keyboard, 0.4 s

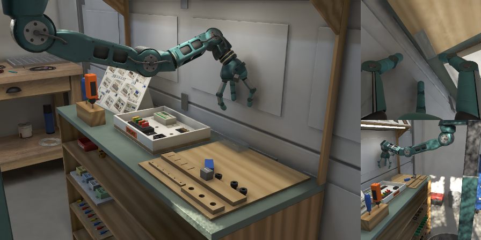R 200 367 1277, 13 99 8, -86 7 51, 88, tips 0 -52 153, 45 26 153, -45 26 153. Base. Camera 1389, 0 32 95, 100 1 0

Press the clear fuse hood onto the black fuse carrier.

> f41
